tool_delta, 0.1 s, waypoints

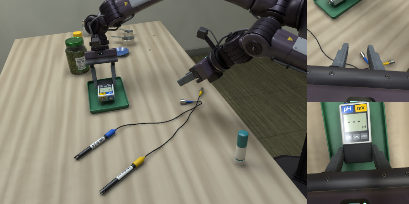R -202 533 964, 7 91 -41, -98 0 -17, 54. L 76 453 829, -62 64 46, 59 0 80, 38. Camera 565, -3 54 84, 100 5 0

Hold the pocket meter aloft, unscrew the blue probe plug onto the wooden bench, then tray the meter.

R498500505500500500490 L500500500500500500500
